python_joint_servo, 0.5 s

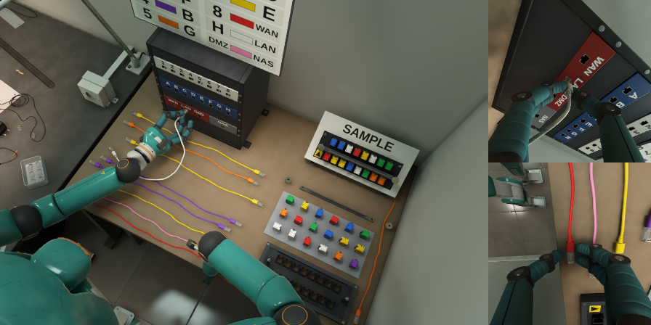R joints 84 72 -105 123 73 -57 72, 340 -257 17, 0 0 -100, 100 1 0, 21, tips 0 -20 146, 12 18 147, -12 18 146. L joints 37 6 -26 75 -56 -26 -74, 674 47 117, 99 -15 -3, 11 55 83, 11, tips 0 6 145, 12 -11 143, -12 -33 147. Torso joints 480. Base. Camera 159 -394 1171, 40 17 -90, 46 -89 3
right.servo_j([1.467, 1.254, -1.827, 2.145, 1.277, -0.990, 1.259])
right.gripper.move(0.021)
right.move_thumb(0.000, -0.020, 0.146)
right.move_index(0.012, 0.018, 0.147)
right.move_middle(-0.012, 0.018, 0.146)
left.servo_j([0.640, 0.108, -0.445, 1.313, -0.973, -0.453, -1.285])
left.gripper.move(0.011)
left.move_thumb(0.000, 0.006, 0.145)
left.move_index(0.012, -0.011, 0.143)
left.move_middle(-0.012, -0.033, 0.147)
torso.move(0.480)
base.move(0.000, 0.000, 0.000)

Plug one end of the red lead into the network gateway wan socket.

right.servo_j([1.464, 1.248, -1.829, 2.134, 1.283, -0.986, 1.249])
right.gripper.move(0.024)
right.move_thumb(0.000, -0.020, 0.145)
right.move_index(0.012, 0.019, 0.147)
right.move_middle(-0.012, 0.024, 0.148)
left.servo_j([0.645, 0.026, -0.409, 1.199, -1.382, -0.469, -0.973])
left.gripper.move(0.000)
left.move_thumb(0.000, -0.011, 0.136)
left.move_index(0.012, 0.011, 0.131)
